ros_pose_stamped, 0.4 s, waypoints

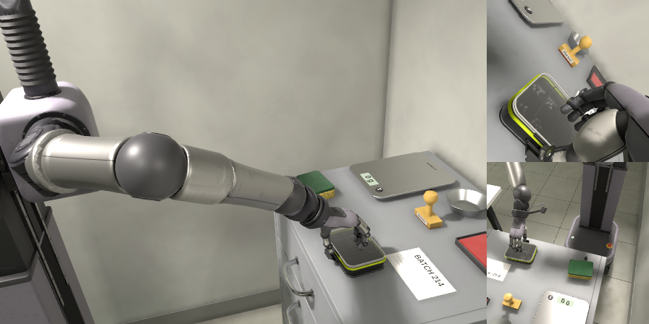R 580 -227 40, 14 1 -99, 99 6 14, 43, tips 12 12 104, 18 68 106, 3 68 105, -10 63 102. Camera 296 -881 644, 13 86 -49, 97 -20 -10
pose: {position: {x: 0.5802, y: -0.2269, z: 0.0398}, orientation: {x: 0.685, y: 0.725, z: 0.052, w: 0.049}}
gripper: {position: 0.0433}
thumb: {thumb_x: 0.0124, thumb_y: 0.0120, thumb_z: 0.1045}
index: {index_x: 0.0176, index_y: 0.0681, index_z: 0.1056}
middle: {middle_x: 0.0034, middle_y: 0.0677, middle_z: 0.1048}
ring: {ring_x: -0.0104, ring_y: 0.0631, ring_z: 0.1023}

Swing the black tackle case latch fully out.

pose: {position: {x: 0.5764, y: -0.2273, z: 0.0341}, orientation: {x: 0.678, y: 0.722, z: 0.100, w: 0.095}}
gripper: {position: 0.0437}
thumb: {thumb_x: 0.0132, thumb_y: 0.0100, thumb_z: 0.1045}
index: {index_x: 0.0176, index_y: 0.0683, index_z: 0.1056}
middle: {middle_x: 0.0034, middle_y: 0.0680, middle_z: 0.1053}
ring: {ring_x: -0.0104, ring_y: 0.0626, ring_z: 0.1023}
